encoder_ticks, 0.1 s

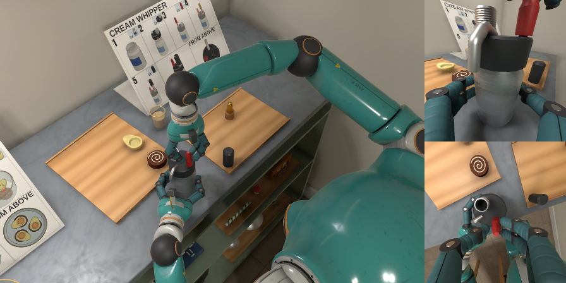R joints 132 23 -81 72 -67 91 1, 453 117 174, 1 0 -100, -24 -97 -1, 17, tips 0 -18 145, 12 16 147, -12 16 147. L joints 18 34 -1 130 -114 44 -113, 476 128 55, 65 -73 -19, -75 -67 0, 65, tips 0 44 145, 12 -38 146, -12 -38 146. Torso joints 432. Base. Camera -25 463 963, 47 -42 -78, -67 -74 -1
3555,2304,1125,2862,1284,3084,2063,17,0,-18,145,12,16,147,-12,16,147,2248,2438,2039,3528,746,2551,759,65,0,44,145,12,-38,146,-12,-38,146,432,0,0,2048

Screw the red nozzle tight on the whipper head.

3532,2301,1165,2864,1252,3107,1738,17,0,-18,145,12,16,147,-12,16,147,2248,2438,2039,3528,747,2550,758,50,0,16,140,12,-16,141,-12,-15,142,432,0,0,2048
